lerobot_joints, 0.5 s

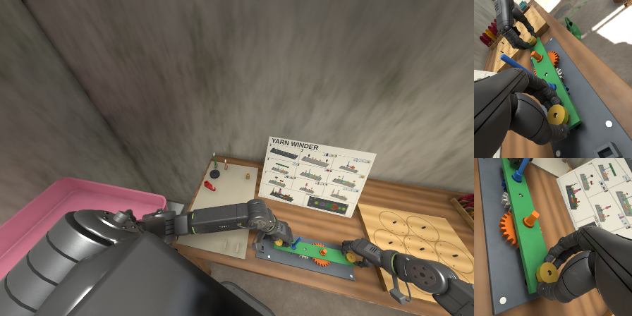R joints 41 64 -75 100 88 -33 -39, 435 -240 63, 0 0 -100, 48 88 0, 26, tips 12 19 104, 20 57 105, 5 57 105, -8 34 56, -18 33 50. L joints 16 27 -53 112 -143 62 166, 360 -6 62, 0 0 -100, -36 93 0, 26, tips 12 -19 104, 20 -58 105, 5 -57 105, -8 -34 55, -18 -33 50. Torso joints 808. Base. Camera 123 39 700, 61 34 -72, 49 -87 0
{"right_j1.pos": 41.1, "right_j2.pos": 64.3, "right_j3.pos": -74.9, "right_j4.pos": 100.4, "right_j5.pos": 87.6, "right_j6.pos": -32.7, "right_j7.pos": -38.9, "right_grip.pos": 32, "right_thumb_x.pos": 12.1, "right_thumb_y.pos": 19.0, "right_thumb_z.pos": 104.5, "right_index_x.pos": 20.2, "right_index_y.pos": 57.3, "right_index_z.pos": 105.4, "right_middle_x.pos": 5.1, "right_middle_y.pos": 57.4, "right_middle_z.pos": 105.4, "right_ring_x.pos": -7.9, "right_ring_y.pos": 33.5, "right_ring_z.pos": 55.9, "right_little_x.pos": -17.8, "right_little_y.pos": 33.0, "right_little_z.pos": 50.1, "left_j1.pos": 15.8, "left_j2.pos": 26.6, "left_j3.pos": -52.8, "left_j4.pos": 111.8, "left_j5.pos": -142.6, "left_j6.pos": 62.5, "left_j7.pos": 166.3, "left_grip.pos": 32, "left_thumb_x.pos": 11.9, "left_thumb_y.pos": -19.3, "left_thumb_z.pos": 104.5, "left_index_x.pos": 19.7, "left_index_y.pos": -57.7, "left_index_z.pos": 105.2, "left_middle_x.pos": 5.5, "left_middle_y.pos": -57.4, "left_middle_z.pos": 105.2, "left_ring_x.pos": -8.4, "left_ring_y.pos": -33.8, "left_ring_z.pos": 55.5, "left_little_x.pos": -18.0, "left_little_y.pos": -32.9, "left_little_z.pos": 49.8, "t1.pos": 808.3, "forward.pos": 0.0, "left.pos": 0.0, "turn_left.pos": 0.0}

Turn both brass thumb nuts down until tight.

{"right_j1.pos": 41.1, "right_j2.pos": 64.3, "right_j3.pos": -74.9, "right_j4.pos": 100.5, "right_j5.pos": 87.6, "right_j6.pos": -32.7, "right_j7.pos": -38.9, "right_grip.pos": 8, "right_thumb_x.pos": 16.0, "right_thumb_y.pos": 52.1, "right_thumb_z.pos": 91.1, "right_index_x.pos": 18.2, "right_index_y.pos": 40.0, "right_index_z.pos": 100.0, "right_middle_x.pos": 4.1, "right_middle_y.pos": 41.0, "right_middle_z.pos": 98.2, "right_ring_x.pos": -8.0, "right_ring_y.pos": 33.6, "right_ring_z.pos": 53.3, "right_little_x.pos": -17.8, "right_little_y.pos": 33.0, "right_little_z.pos": 48.1, "left_j1.pos": 15.8, "left_j2.pos": 26.6, "left_j3.pos": -52.9, "left_j4.pos": 111.9, "left_j5.pos": -142.7, "left_j6.pos": 62.5, "left_j7.pos": 166.4, "left_grip.pos": 9, "left_thumb_x.pos": 15.1, "left_thumb_y.pos": -45.2, "left_thumb_z.pos": 95.7, "left_index_x.pos": 18.5, "left_index_y.pos": -43.9, "left_index_z.pos": 101.6, "left_middle_x.pos": 4.5, "left_middle_y.pos": -43.3, "left_middle_z.pos": 100.1, "left_ring_x.pos": -8.4, "left_ring_y.pos": -33.8, "left_ring_z.pos": 53.4, "left_little_x.pos": -18.0, "left_little_y.pos": -32.9, "left_little_z.pos": 47.8, "t1.pos": 808.3, "forward.pos": 0.0, "left.pos": -0.1, "turn_left.pos": 0.0}
